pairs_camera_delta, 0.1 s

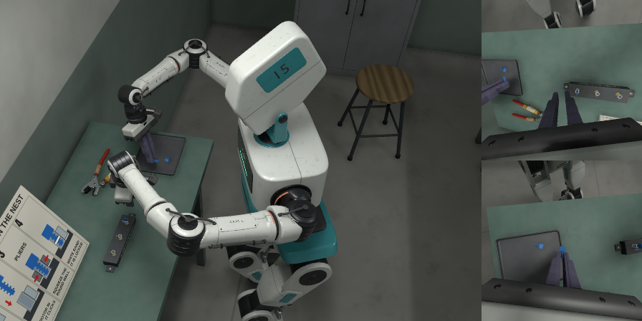R -316 -9 1782, 16 78 61, -47 60 -65, 7. L -353 126 1611, -10 45 89, -3 89 -45, 16. Base. Camera 1403, 2 -66 -75

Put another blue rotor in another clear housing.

R: position x=+1 y=+15 z=-27 rotation rx=-4.5 ry=+11.4 rz=+1.8 grip=-7 | L: position x=+16 y=-19 z=+1 rotation rx=+9.4 ry=-3.7 rz=-3.2 | base forward=+0 left=+0 turn_left=+0.0
